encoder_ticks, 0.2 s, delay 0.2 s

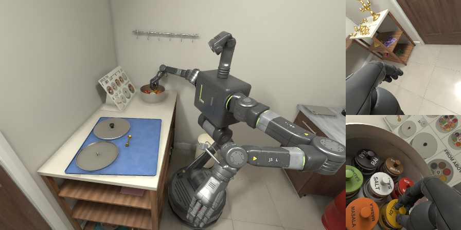R joints 125 123 -111 64 102 -70 -62, 138 -754 61, 0 -1 -100, 100 0 0, 4, tips 13 37 124, 24 55 126, 5 56 125, -10 43 56, -22 42 51. L joints 81 97 -81 124 62 -65 54, 377 452 167, 0 0 -100, -94 -34 0, 96, tips 15 12 123, 21 -106 124, 4 -106 125, -13 -107 122, -28 -104 102. Torso joints 329. Base. Camera 620 681 747, -37 -75 -55, -91 41 5
3466,3448,790,2773,3213,1252,1342,4,13,37,124,24,55,126,5,56,125,-10,43,56,-22,42,51,2975,3146,1129,3454,2753,1308,2658,96,15,12,123,21,-106,124,4,-106,125,-13,-107,122,-28,-104,102,329,0,0,2048

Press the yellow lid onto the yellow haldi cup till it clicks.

3461,3452,798,2778,3212,1249,1344,6,13,36,124,23,56,126,5,57,125,-10,43,56,-22,42,51,2975,3150,1129,3455,2755,1310,2656,96,15,12,123,21,-106,124,4,-106,125,-13,-107,122,-28,-104,102,329,0,0,2048
